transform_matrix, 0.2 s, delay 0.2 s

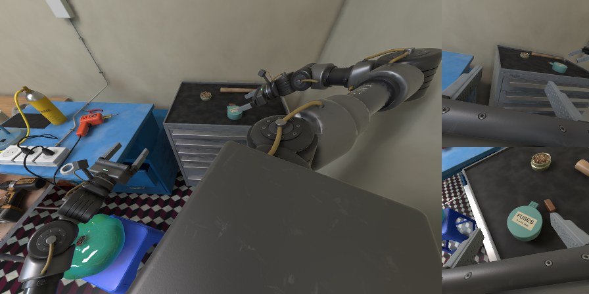R 280 -701 105, 79 6 -61, 8 -100 0, 110. L 530 -230 112, 22 -98 -2, -98 -22 0, 104. Camera 85 -71 533, 29 -57 -76, -89 -46 0
right matrix: 0.605 0.079 0.792 0.280 0.047 -0.997 0.063 -0.701 0.795 -0.001 -0.607 0.105; gripper: 0.110
left matrix: 0.000 -0.976 0.217 0.530 -0.022 -0.217 -0.976 -0.230 1.000 -0.005 -0.022 0.112; gripper: 0.104

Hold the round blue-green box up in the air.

right matrix: 0.615 0.080 0.785 0.277 0.051 -0.997 0.061 -0.705 0.787 0.003 -0.617 0.098
left matrix: 0.004 -0.975 0.224 0.532 -0.020 -0.224 -0.974 -0.234 1.000 0.000 -0.021 0.108
